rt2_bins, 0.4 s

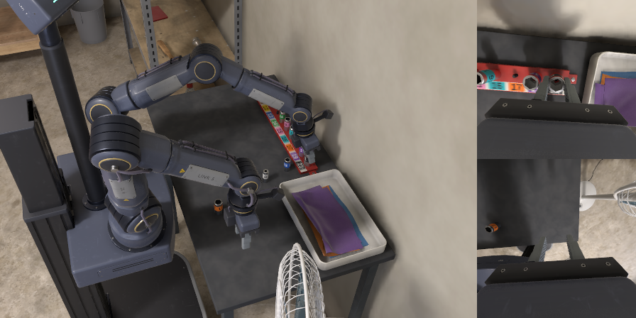R 308 -324 169, 0 0 -100, -1 -100 0, 40. L 656 -2 48, 22 0 -97, 0 -100 0, 28. Base. Camera 44 -1061 1225, 23 67 -70, 94 -33 0

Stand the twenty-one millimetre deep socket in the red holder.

0 128 128 128 128 128 128 161 128 128 128 129 128 128 154 128 128 128
